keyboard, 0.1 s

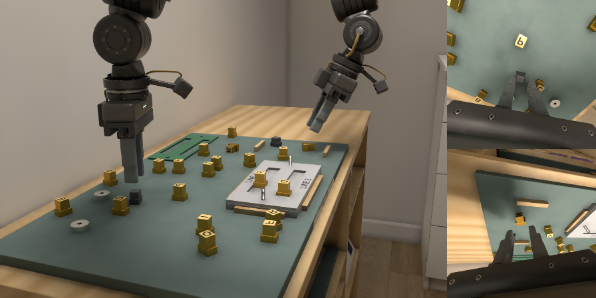R 192 232 971, -45 89 1, 0 2 -100, 28. L -149 237 695, 0 100 0, -10 0 -100, 23. Base. Camera 307, -1 28 96, 100 3 0

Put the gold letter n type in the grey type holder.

R> f8
